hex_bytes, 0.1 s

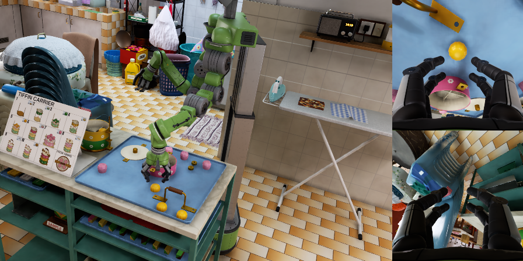R -285 807 2097, -52 85 8, 40 33 -86, 35, tips 18 -26 147, 18 25 146, -18 25 146, -18 -26 146. L -76 883 1240, -2 99 15, -100 0 -9, 50, tips 19 33 146, 18 -33 147, -18 -33 147, -18 33 146. Base. Camera 1761, 5 46 89, 99 -11 0

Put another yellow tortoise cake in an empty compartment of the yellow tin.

800800800800800800B7A80080080080080080080080080080080080080E80086680080080099C800800800800800800800800800800800800800800800
